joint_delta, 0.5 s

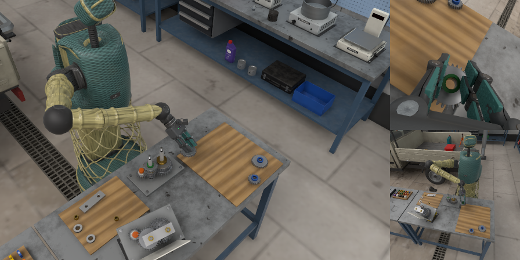R joints 115 24 67 119 -124 -57 87, 727 110 124, 65 28 -71, 40 -92 0, 30. Torso joints 574. Base. Camera 1598 -658 1455, -51 47 -72, 64 77 5

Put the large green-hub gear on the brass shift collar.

R591613508544631557336490 B500500500
